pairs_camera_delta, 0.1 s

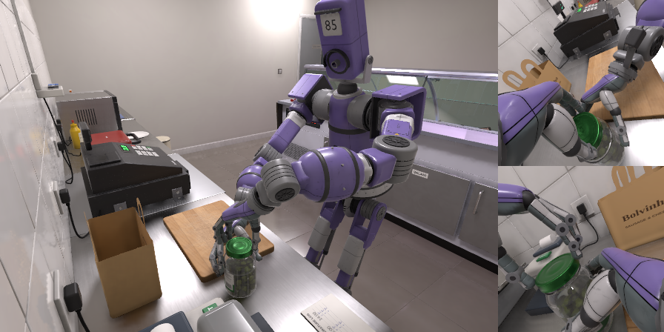R -25 254 748, 38 73 -58, -91 17 -38, 93, tips 15 -7 124, 21 101 126, 4 101 125, -12 102 122. L -18 188 714, 1 93 37, 87 17 -46, 63, tips 15 -12 126, 21 -89 127, 4 -91 125, -12 -96 122. Camera 589, -2 -93 -38

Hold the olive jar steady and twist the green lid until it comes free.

R: position x=+4 y=+7 z=-5 rotation rx=+0.1 ry=+0.2 rz=+0.1 grip=+1 thumb thumb_x=+0 thumb_y=+0 thumb_z=+0 index index_x=+0 index_y=+0 index_z=-1 middle middle_x=+0 middle_y=+0 middle_z=+0 ring ring_x=+0 ring_y=+0 ring_z=+0 | L: position x=+0 y=+9 z=+3 rotation rx=+0.0 ry=+0.1 rz=-0.1 grip=+12 thumb thumb_x=+0 thumb_y=+8 thumb_z=-1 index index_x=+0 index_y=-5 index_z=-1 middle middle_x=+0 middle_y=-3 middle_z=+0 ring ring_x=+0 ring_y=+5 ring_z=+0
